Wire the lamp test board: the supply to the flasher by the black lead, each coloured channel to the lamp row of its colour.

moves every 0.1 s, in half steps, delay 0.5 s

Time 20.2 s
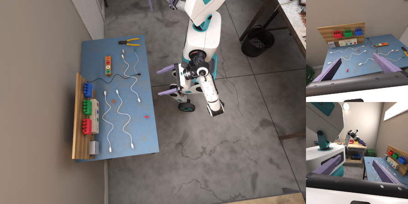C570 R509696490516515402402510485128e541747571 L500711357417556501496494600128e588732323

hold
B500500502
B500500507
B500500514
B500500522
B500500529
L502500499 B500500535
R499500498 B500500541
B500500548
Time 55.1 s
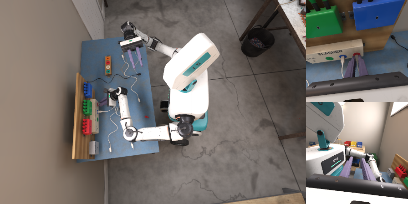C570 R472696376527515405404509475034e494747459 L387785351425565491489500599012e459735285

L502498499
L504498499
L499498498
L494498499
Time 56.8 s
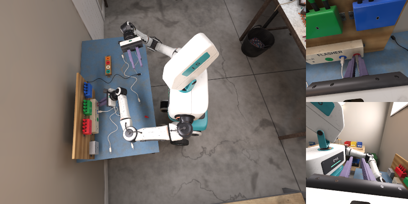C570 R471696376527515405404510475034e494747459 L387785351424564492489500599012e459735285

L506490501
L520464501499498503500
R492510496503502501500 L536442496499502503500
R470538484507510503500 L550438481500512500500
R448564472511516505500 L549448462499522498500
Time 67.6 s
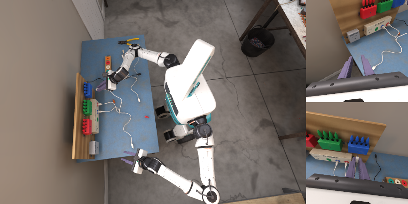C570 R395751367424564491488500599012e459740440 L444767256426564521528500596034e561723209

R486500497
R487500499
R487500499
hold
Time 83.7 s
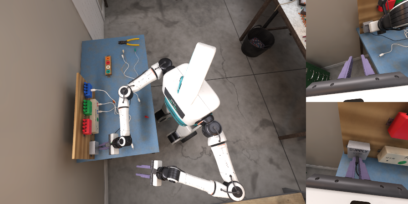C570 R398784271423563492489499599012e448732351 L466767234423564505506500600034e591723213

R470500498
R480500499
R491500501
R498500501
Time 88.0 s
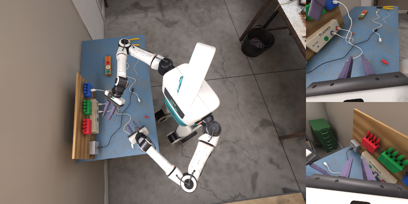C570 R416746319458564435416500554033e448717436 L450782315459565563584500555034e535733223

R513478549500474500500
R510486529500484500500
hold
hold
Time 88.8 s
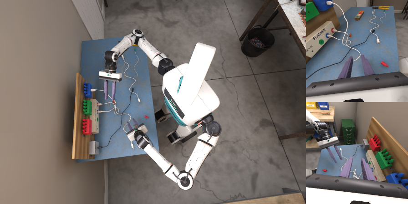C570 R422734341486564424402500518033e464720453 L450782317460565564585500553034e534734224

B500500468
R499500503 L499500503 B500500455
R501500504 B500500444
B500500436
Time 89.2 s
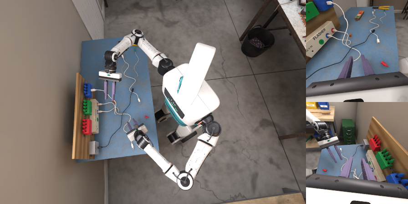C570 R422735341486564425402500519033e465720454 L450783317460565564585500552034e533734224

L501500502 B500500431
R500500500 B500500429
B500500429
B500500433
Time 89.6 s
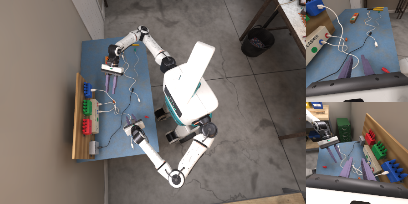C570 R422735359476564427405500531033e479720465 L447783331469565569591500541034e517734228

B500500440
B500500449
B500500461
L499500498 B500500474
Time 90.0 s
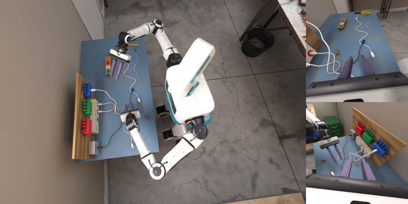C570 R428735387461564434414500551033e507720478 L446783355485565574598500520034e492734239

R499500498 B500500488
R498500497 L498500497
hold
hold
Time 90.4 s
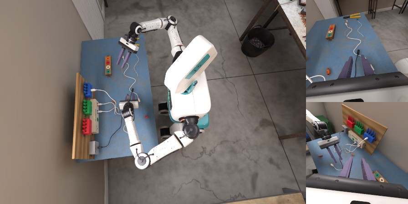C570 R436735407451564441423500564033e528720484 L449783372497566575600500504034e475734250

hold
L500498526500504500500
L500496550500508500500
L500498565500510500500
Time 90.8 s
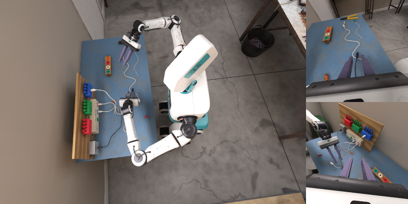C570 R437735409450564442425500566033e531720484 L449783374498565576600500502034e474734251

L500506565500510500500
L500530543
L498550518
L499552498
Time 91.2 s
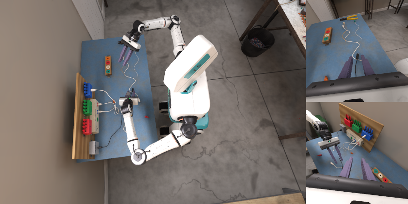C570 R437735409450564442425500566033e530720484 L449782379501565576600500499034e471734257

L499542491
L499528488
L499518488
L500510493
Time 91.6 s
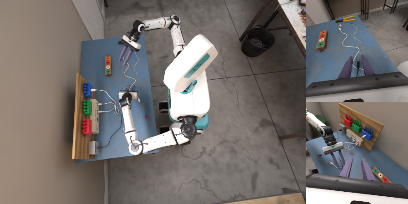C570 R437735409450564442425500566033e530720484 L449788389504566575600500494034e469738267

hold
hold
L500498500500502500466
hold
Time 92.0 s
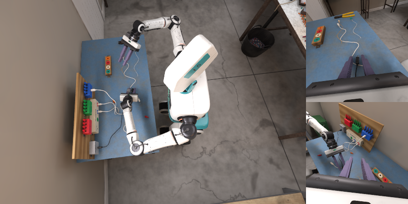C570 R437735409450564442425500566033e531720484 L449795387504565576600500495034e470742265

hold
hold
hold
hold
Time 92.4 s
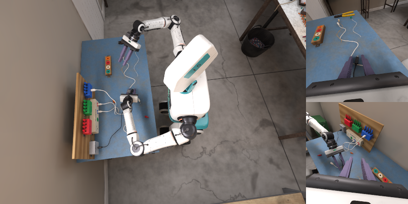C570 R437735409450564442425500566033e531720484 L449795386504565576600500494034e470743265

hold
hold
L497466495
L491430487
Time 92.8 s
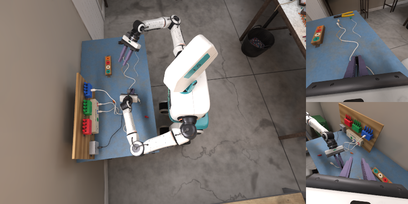C570 R437735409450564442425500566033e531720484 L449795386505565576600500494012e470743265

L487410480500498500500
L486406478502496499500
L483416468504488499500e508450461
L479432454504478499500e518454445
L479458447506470501500
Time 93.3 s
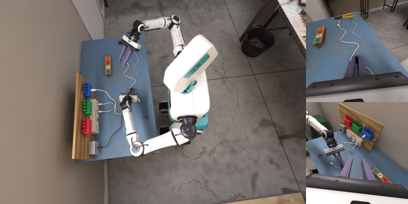C570 R437735409450564442425500566033e531720484 L448788385504565576600500494012e470739263

L482480447506466501500
L483490449503466501500
L480490448502466499500
L476490449502464499500
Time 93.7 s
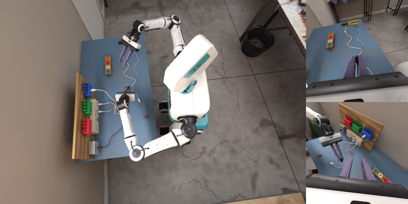C570 R437734409450564442425500566033e531719484 L444770378497564577600500504012e471728255

L474490450500464500500
L471490449501466502500
L471488449501464502500e517496479
L470490451502464499500e514496481
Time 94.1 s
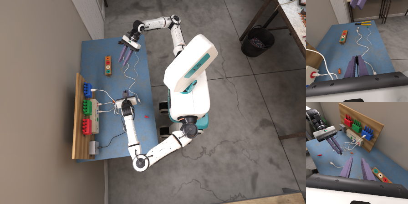C570 R437735409450564442425500566033e531719484 L440766366476561575595500530012e478724243

L467488450500464500500
L469490449500464500500
L469490449500464500500
L467492450499466498500
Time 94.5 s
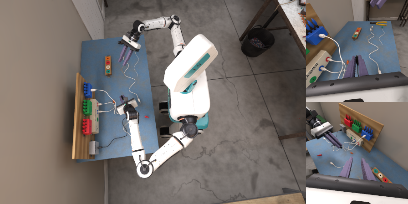C570 R437735409450564442425500566033e531720484 L434764355456560567584500554012e482723237

L469492449499466498500
L467496447500464500500e496496505
L469502446499464498500e494496506
L469506446499464498500e493498507
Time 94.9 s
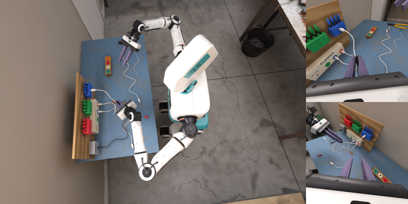C570 R437734409450564442425500566033e531720484 L426761344440560553566500575012e484723235

L472512447499464498500e491500508
L474522446499464498500
L472530444498466497500
L473542441498466497500
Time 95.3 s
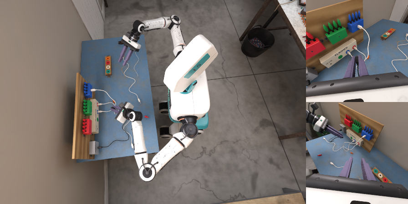C570 R437734409450564442425500566033e531720484 L419760332429561535544500590012e484723235

L473552441498464497500
L467560443501466497500
L462562446501470497500
L459554463501480497500e492518513
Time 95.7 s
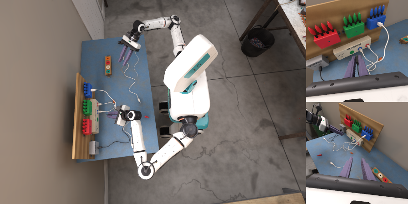C570 R437735409450564442425500566033e531720484 L413765320423563514518500598012e482724237

L461540480499490498500
L474520493499498498500
L489510498
hold
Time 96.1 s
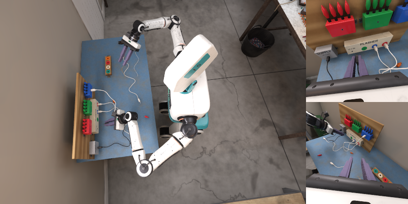C570 R437735409450564442425500566033e531720484 L405777307424565495493500600012e481730240

hold
hold
hold
hold
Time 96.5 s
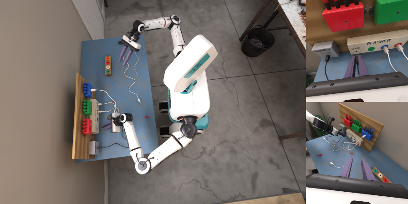C570 R437735409450564442425500566033e531720484 L399783305425566491489500599012e479732242

L490500499
L480500499500498500500
L478500500
L482500498
L484498498
L486498497
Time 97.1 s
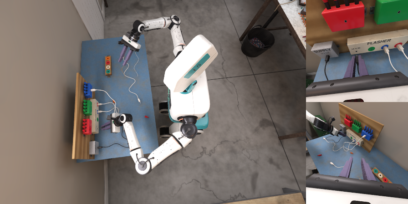C570 R437735409450564442425500566033e530720484 L398783305425566491489500599012e479732242

L487500499
L487498499
L489498498
L490498499
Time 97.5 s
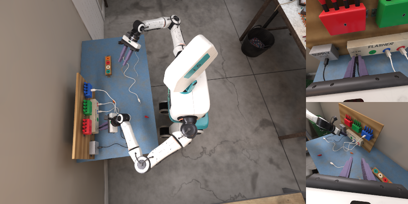C570 R437735409450564442425500566033e530720484 L394783304425566491488500599012e478732244

hold
hold
L484498498
L477498498
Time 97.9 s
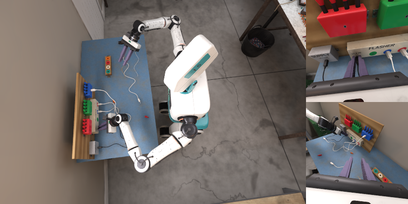C570 R437734409450564442425500566033e531720484 L393783304426567491488501599012e478732244

L471498495
L465498494
L469498497
L471498495
L482498498
